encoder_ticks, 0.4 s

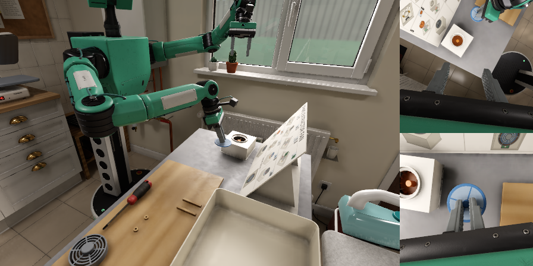R joints 76 41 -78 99 -117 80 53, 677 -190 130, 36 4 -93, 8 -100 -2, 11. L joints 100 21 -67 72 -79 99 -23, 673 52 433, 6 -36 -93, -98 -19 1, 56. Torso joints 665. Base. Camera 810 -886 525, -28 84 -47, 94 33 3
2915,2513,1156,3175,722,2960,2651,11,3191,2288,1288,2865,1149,3171,1787,56,665,0,0,2048

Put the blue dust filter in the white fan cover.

2940,2376,1133,3064,727,2940,2620,0,3193,2288,1289,2864,1150,3172,1787,56,664,0,0,2048
